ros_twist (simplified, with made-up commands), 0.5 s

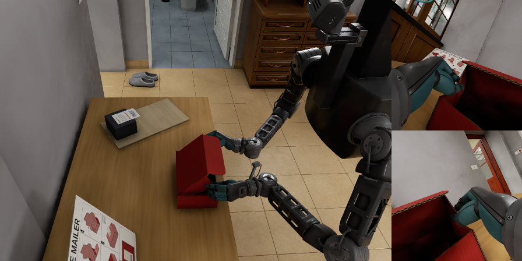R 479 -141 110, 93 26 -27, 36 -80 48, 0, tips 24 43 122, 23 60 127, 4 50 124, -12 46 119. L 492 73 111, 87 -41 -26, -48 -73 -49, 0, tips 22 -41 123, 23 -60 128, 5 -47 121, -12 -48 120. Base. Camera 710 764 1017, -16 -73 -66, -98 18 5

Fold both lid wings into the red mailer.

right_twist: {linear: {x: 0.000, y: 0.000, z: 0.000}, angular: {x: 0.00, y: 0.00, z: 0.00}}
right_gripper: {position: 0.008}
right_thumb: {thumb_x: 0.017, thumb_y: -0.049, thumb_z: 0.017}
right_index: {index_x: 0.003, index_y: 0.061, index_z: 0.018}
right_middle: {middle_x: 0.000, middle_y: 0.025, middle_z: 0.004}
right_ring: {ring_x: 0.000, ring_y: 0.014, ring_z: 0.000}
left_twist: {linear: {x: 0.003, y: 0.013, z: 0.001}, angular: {x: 0.00, y: 0.00, z: 0.00}}
left_gripper: {position: 0.000}
left_thumb: {thumb_x: -0.006, thumb_y: 0.027, thumb_z: 0.012}
left_index: {index_x: 0.002, index_y: -0.016, index_z: 0.007}
left_middle: {middle_x: 0.000, middle_y: -0.008, middle_z: 0.004}
left_ring: {ring_x: 0.000, ring_y: -0.004, ring_z: 0.001}
cmd_vel: {linear: {x: 0.000, y: 0.000}, angular: {z: 0.000}}
